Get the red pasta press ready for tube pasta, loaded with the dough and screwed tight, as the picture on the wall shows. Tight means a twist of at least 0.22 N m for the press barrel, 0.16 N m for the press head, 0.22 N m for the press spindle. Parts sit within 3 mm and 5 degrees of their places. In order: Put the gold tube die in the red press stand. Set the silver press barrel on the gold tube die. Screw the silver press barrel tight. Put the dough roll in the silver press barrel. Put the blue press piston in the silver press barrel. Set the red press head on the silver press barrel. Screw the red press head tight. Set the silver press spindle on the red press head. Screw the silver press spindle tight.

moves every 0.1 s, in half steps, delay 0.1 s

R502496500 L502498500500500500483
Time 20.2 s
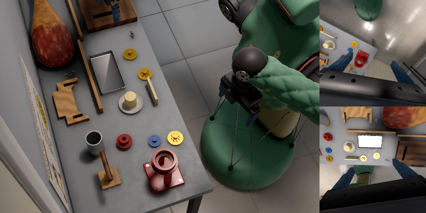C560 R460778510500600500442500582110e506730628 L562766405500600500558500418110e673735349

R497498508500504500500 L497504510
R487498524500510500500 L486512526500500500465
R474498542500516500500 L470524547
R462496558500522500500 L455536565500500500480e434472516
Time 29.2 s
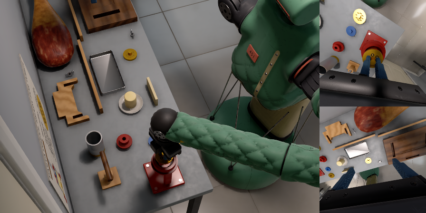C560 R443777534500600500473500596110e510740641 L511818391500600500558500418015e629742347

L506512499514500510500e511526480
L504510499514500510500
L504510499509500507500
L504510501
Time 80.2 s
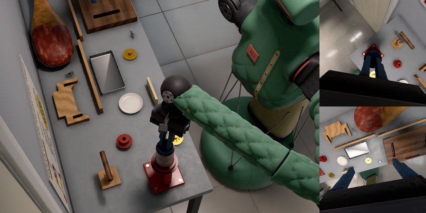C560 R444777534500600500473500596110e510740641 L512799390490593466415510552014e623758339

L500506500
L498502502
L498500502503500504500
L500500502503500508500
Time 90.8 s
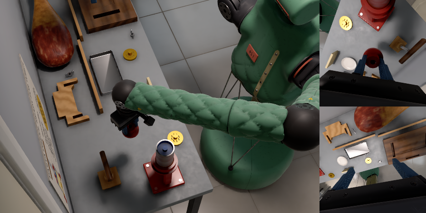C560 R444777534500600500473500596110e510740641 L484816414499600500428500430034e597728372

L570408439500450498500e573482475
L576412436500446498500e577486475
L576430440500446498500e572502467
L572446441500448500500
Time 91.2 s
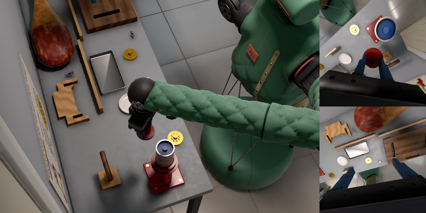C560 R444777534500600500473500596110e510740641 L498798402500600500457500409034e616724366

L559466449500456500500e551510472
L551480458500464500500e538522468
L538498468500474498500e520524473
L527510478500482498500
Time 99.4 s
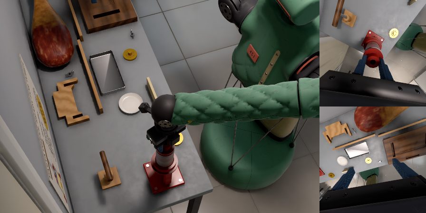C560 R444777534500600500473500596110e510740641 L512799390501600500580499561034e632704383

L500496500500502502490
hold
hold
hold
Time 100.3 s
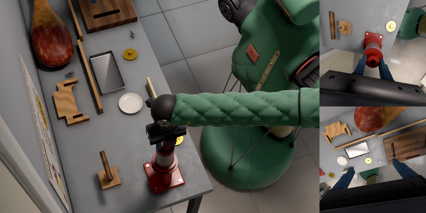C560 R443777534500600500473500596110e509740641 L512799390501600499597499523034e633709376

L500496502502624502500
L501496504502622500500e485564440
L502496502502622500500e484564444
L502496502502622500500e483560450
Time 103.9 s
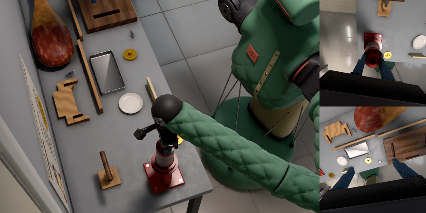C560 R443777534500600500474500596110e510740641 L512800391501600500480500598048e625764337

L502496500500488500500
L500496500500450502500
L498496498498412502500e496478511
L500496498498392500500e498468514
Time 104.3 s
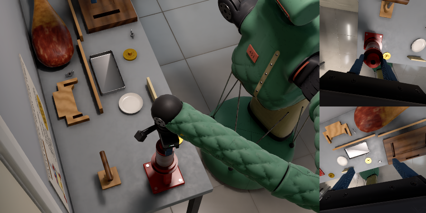C560 R443777534500600500473500596110e510740641 L512800391500600500466500594048e625763337

L502494500500384500500e498464516
L502496502500384500500
L502498500500382500500e498468516
L502498500500382500500
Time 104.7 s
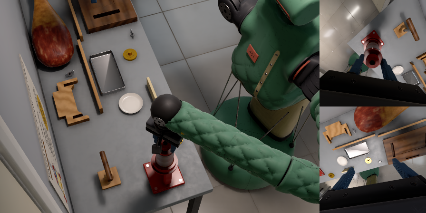C560 R444777534500600500474500596110e510740641 L512799391500600500410500543048e627756339

L504496499500382500500e501464518
L504496501500382500500e501462520
L504496499498382500500
L504498499500382500500e499464522
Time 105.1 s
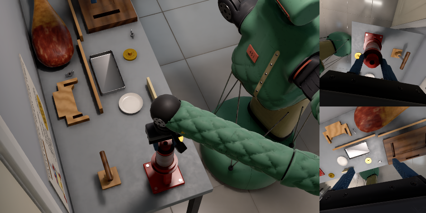C560 R443777534500600500473500596110e510740641 L512799391500600500408500462048e629748343

L502498500500384500500
L504496499500382500500e498458527
L504498499500384500500e496456529
L504496499500384502500
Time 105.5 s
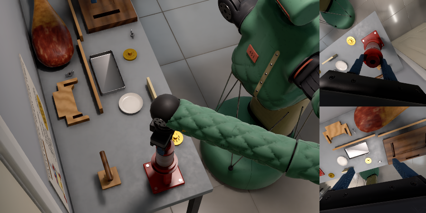C560 R443777534500600500474500596110e510740641 L512800391501600500467500406048e631740348

L504496499498386500500e494458531
L504498499500384500500e493454537
L502496500500382500500
L502496500500382500500e492454542
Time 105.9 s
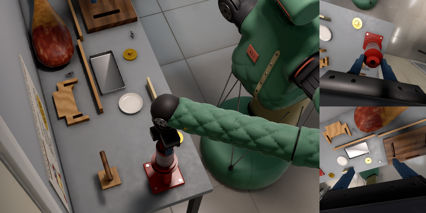C560 R444777534500600500473500596110e510740641 L512799391500600500547500412048e633730355

L504496499500384500500e491448550
L504496499498384500500
L504498499498382500500e488448554
L502498500500382502500e485446561
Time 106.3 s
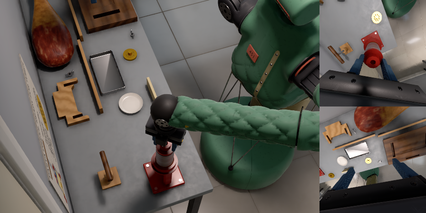C560 R443778534500600500474500596110e510740641 L512799391501600500597499475048e634719364

L502496500500388502500
L504496499500410500500e485482524
L504496499500434500500e486512490
L504500497500458500500e486524476
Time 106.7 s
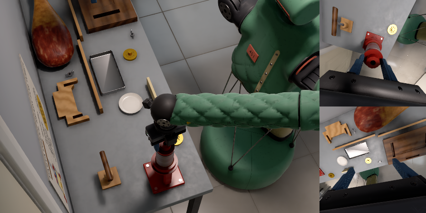C560 R443777534500600500473500596110e510740641 L512799391500600500587500549048e633710374

L504500497500478500460e485522480
L504496499500492500460
L504496501500498500460
hold
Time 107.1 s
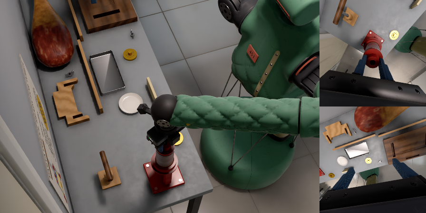C560 R444777534500600500473500596110e510740641 L512799391500600500575499566034e634713371

hold
hold
L502496500500548502500
L502496502500596502500e486552447
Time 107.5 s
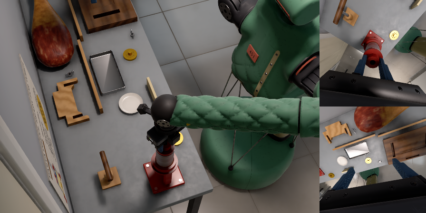C560 R443777534500600500473500596110e510740641 L512799391500600500576500565034e634713371

L502496500500620502500
L502496502500622502500e482560446
L502496502500626502500
L502496502502626500500e481560454
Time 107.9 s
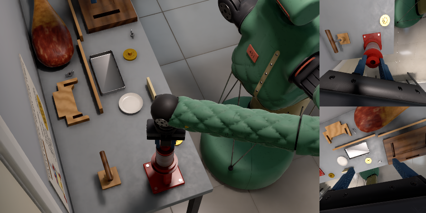C560 R443777534500600500474500596110e510740641 L512799391500600500599500487034e634723360

L502496502502622500500
L502496502502624500500e478556463
L502496502502622500500e479552467
L502496502502620500500
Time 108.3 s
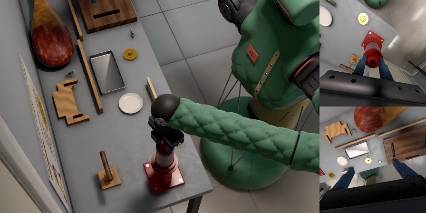C560 R443777534500600500473500596110e510740641 L512800391500600499555500416034e632735351

L502496502502622500500e478552471
L502496502502620500500
L502496502502622500500e476546477
L502496500502622500500
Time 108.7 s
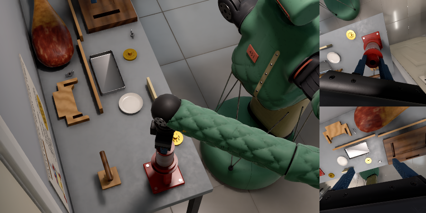C560 R443777534500600500473500596110e510740641 L512800391500600500472500404034e630744345

L502496500500624500500e477544481
L502496500500622500500
L502496500500622500500e478540485
L502496500500620500500
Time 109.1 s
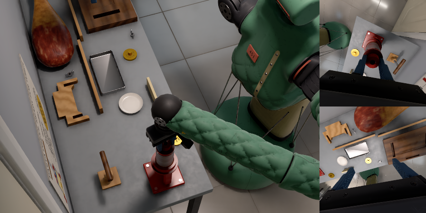C560 R443777534500600500474500596110e510740641 L512800391500600500409500459034e628753341

L502496500500622498500e476538489
L502496500500622498500
L502496500500620500500e477536491
L502496500500624500500
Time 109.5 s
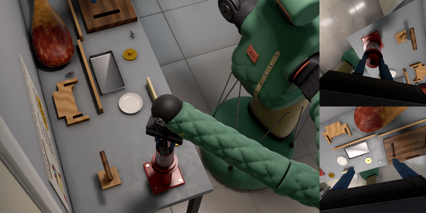C560 R443777534500600500473500596110e510740641 L512800391500600500409500542034e626761338

L502496500500622500500e477534491
L502496500500620500500
L502496500500618500500e477530495
L502496500500610500500
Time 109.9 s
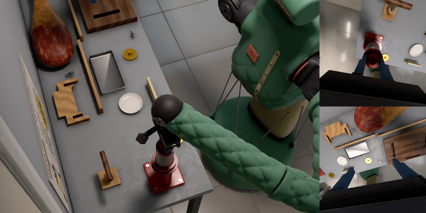C560 R443777534500600500473500596110e510740641 L512800391500600500472500596034e624768335

L502496500500578500500
hold
L502496500500506500500
hold
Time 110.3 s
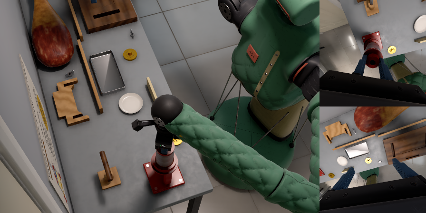C560 R443777534500600500473500596110e510740641 L512800391500600500516500599034e622772334

L502496500500500500514
hold
hold
hold
L504498499500494500500
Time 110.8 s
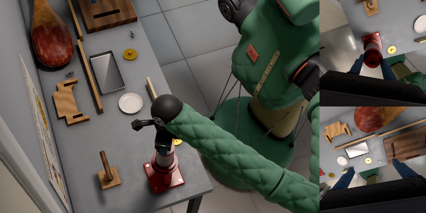C560 R443777534500600500474500596110e510740641 L512800391500600500517500599048e622772334

L504498499500458500500e497488505
L502498500500416500500
L502496502500390500500e501470510
L504498501500382500500
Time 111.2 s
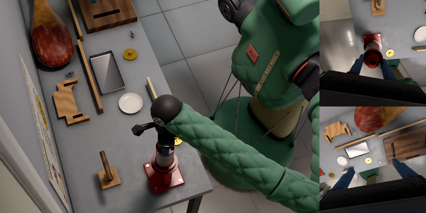C560 R443777534500600500473500596110e510740641 L512800391500600500488500599048e623769335

L504496499500380500500e504468512
L504498497500384500500
L504496499498384500500e502468514
L504498499500384500500
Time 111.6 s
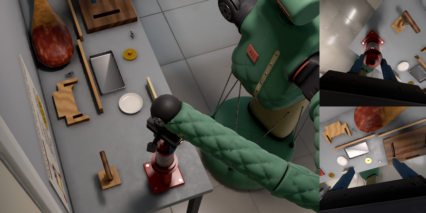C560 R443777534500600500474500596110e510740641 L512800391500600500418500557048e625763337

L502496500500382500500e500466516
L502496500500382500500
L504496501500384500500e500464516
L504498499500382500500
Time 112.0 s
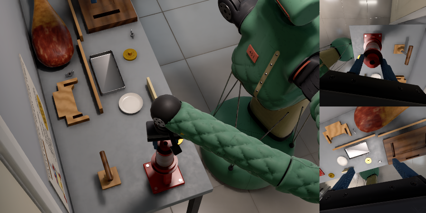C560 R443777534500600500473500596110e510740641 L512800391500600500402500479048e627756340

L504496499500380500500e499462520
L502498500500378500500
L502496500498376500500e499458524
L504498499500378500500e499458524
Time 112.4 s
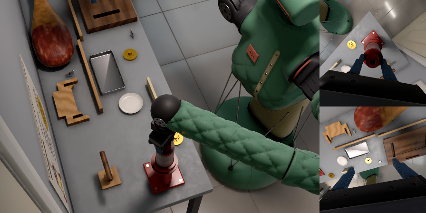C560 R443777534500600500473500596110e510740641 L512800391500600500452500412048e629748343

L504496499500378500500
L504496499500378500500e498458529
L502496500500376500500
L504496499500374500500e497450537
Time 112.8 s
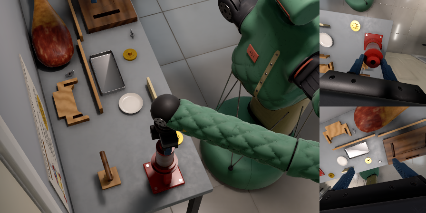C560 R444777534500600500474500596110e510740641 L512800391500600500535500406048e631739348

L504498499500376500500
L504496499498378500500e494448541
L504498499498376500500e492448546
L504496501500378502500e493446550
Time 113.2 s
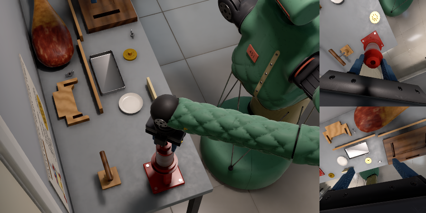C560 R443777534500600500474500596110e510740641 L512800391501600500595499469048e633728356

L504498499500388502500e491462538
L504496499500410500500e487494510
L502498498500440500500e483524482
L501498496500466500500e484530476
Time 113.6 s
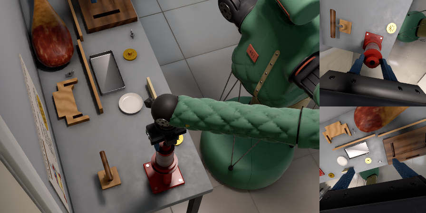C560 R444777534500600500474500596110e510740641 L512800391500600500590500544048e634720363

L504498497500482500460
L504498501500494500460
L505496503500500500460
L502496502500502500490
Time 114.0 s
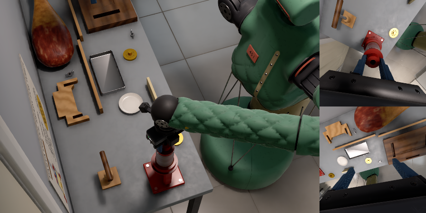C560 R443777534500600500473500596110e510740641 L512800390500600500581499559035e634723360

L502496502500502502490
L502496502500500502490
hold
hold
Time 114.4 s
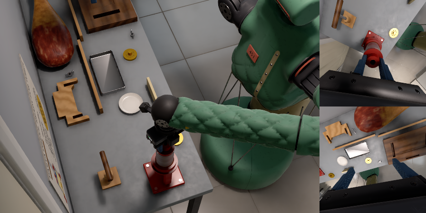C560 R443777534500600500473500596110e510740641 L512800390500600500581500559035e634723360

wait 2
L502496502500548500500
L502496502500596500500
L502496502500622500500e481560454
L503496504502620502500
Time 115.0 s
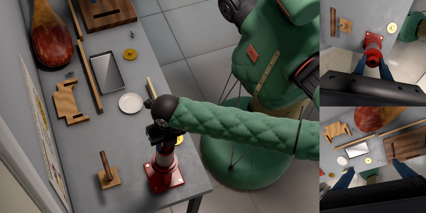C560 R443777534500600500474500596110e510740641 L512800390501600500595500530035e633728356

L503496504502622500500e481554464
L503496504502620500500e479550469
L503496504502620500500
L505496503502622500500e478552473
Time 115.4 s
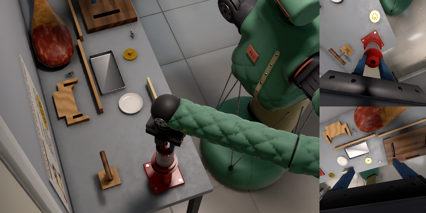C560 R443777534500600500473500596110e510740641 L512800390500600499586500449035e632738349

L505496503502622500500
L505496503502622500500e479546479
L504496501502622500500
L504496501502622498500e477542481
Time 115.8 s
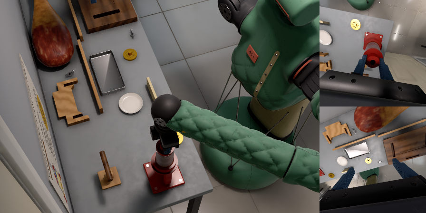C560 R443777534500600500474500596110e510740641 L512800391500600499518500402035e630748343

L504496501500620498500
L504496501500624500500e478540485
L504496501502624500500
L504496499500620500500e478540487
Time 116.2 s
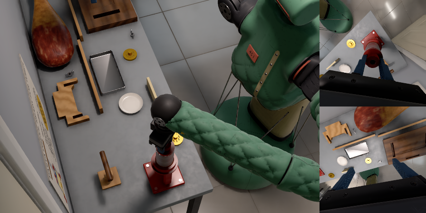C560 R443777534500600500473500596110e510740641 L512800391500600500437500422035e627756340

L504496499500620500500e478538489
L504496499500622500500
L504496499500618500500e478538491
L504498499500620500500
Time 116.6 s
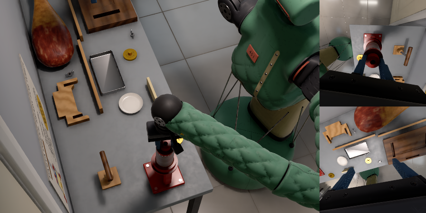C560 R444777534500600500473500596110e510740641 L512800391500600500400500496035e625763337

L502498500500620500500e479532493
L502496500500618500500
L502496500500602500500e479526497
L502496500500582500500
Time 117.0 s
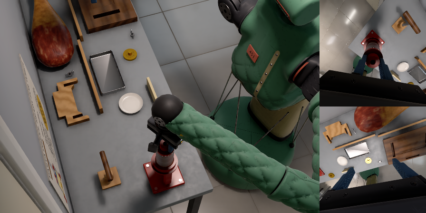C560 R444777534500600500473500596110e510740641 L512800391500600500430500572035e623770335

L502496500500554500500
L502496500500536500500
L502496500500520500500
hold
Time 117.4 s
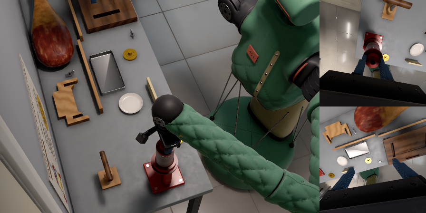C560 R443777534500600500473500596110e510740641 L512800391500600500467500595035e622773334

hold
L502496500500518500500e488504502
L502496500500534500500
L502496500500528500500
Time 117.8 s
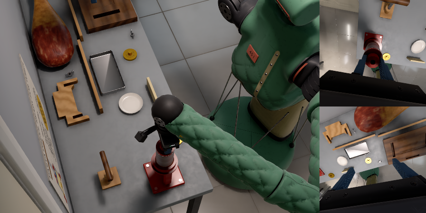C560 R444777534500600500473500596110e510740641 L512800391500600500475500597035e622774334

L502496502500514500500
hold
hold
L502496502500500500513
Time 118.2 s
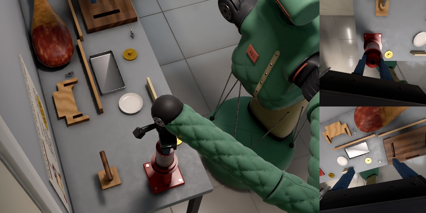C560 R443777534500600500473500596110e510740641 L512800391500600500487500599035e621775334

hold
hold
L502498500
hold
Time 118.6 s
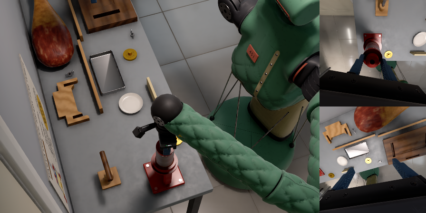C560 R443777534500600500474500596110e510740641 L512800391500600500487500599048e621775334

hold
hold
hold
hold
L502476500e493490505
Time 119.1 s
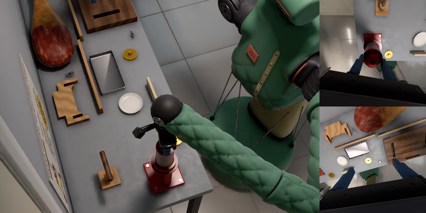C560 R443777534500600500473500596110e510740641 L512800391500600500487500599048e621775334

L500456500500498502500e489480510
L486442498500482502500e478468517
L469446492500462500500
L448460489500440500500
